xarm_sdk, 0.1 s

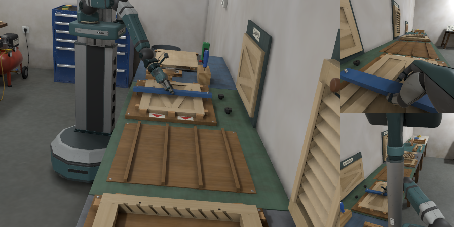R 573 605 40, -7 65 -75, 99 11 1, 18, tips 16 24 124, 16 69 125, 7 44 63. Base. Camera 2384 768 643, -92 -8 -37, -12 99 8
arm.set_servo_cartesian([572.7, 605.0, 40.2, 179.5, -41.1, 96.4])
arm.set_gripper_position(159)
arm.move_thumb(16.1, 23.8, 124.1)
arm.move_index(15.8, 69.0, 125.4)
arm.move_middle(6.8, 44.5, 63.2)
base.move(0.0, 0.0, 0.0)

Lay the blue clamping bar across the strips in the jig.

arm.set_servo_cartesian([572.8, 605.2, 36.0, 179.5, -41.2, 96.4])
arm.set_gripper_position(25)
arm.move_thumb(18.2, 41.5, 119.2)
arm.move_index(17.9, 50.9, 120.4)
arm.move_middle(6.8, 44.5, 63.1)
